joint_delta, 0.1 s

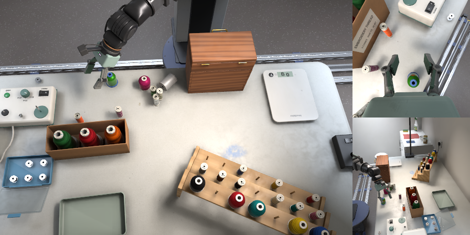R joints 42 86 22 42 -15 -49 -156, 506 -479 89, 31 -55 -77, -87 -49 0, 62. Torso joints 551. Camera 1089 -258 1003, -41 6 -91, 7 100 3

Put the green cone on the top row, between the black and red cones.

R476504489489459466579500
